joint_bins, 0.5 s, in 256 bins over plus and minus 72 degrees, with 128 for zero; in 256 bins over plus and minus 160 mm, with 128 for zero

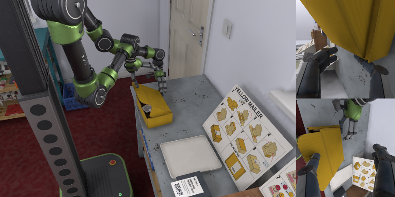R joints -47 1 109 2 -111 47, 420 55 240, 60 0 -80, 80 1 60, 126, tips 0 -74 146, 12 74 147, -12 74 147. L joints 2 18 54 20 -76 -105, 521 78 92, -12 -86 -50, 7 50 -86, 40, tips 0 29 146, 12 -28 147, -12 -28 146. Torso joints 796. Base. Camera 121 -993 977, 21 74 -63, 95 -30 -3

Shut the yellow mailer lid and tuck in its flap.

135 135 96 145 134 123 255 128 128 128 128 128 128 128 128 128 128 128 128 128 128 128 81 128 128 128 128 128 128 128 128 128 128 128 128 128
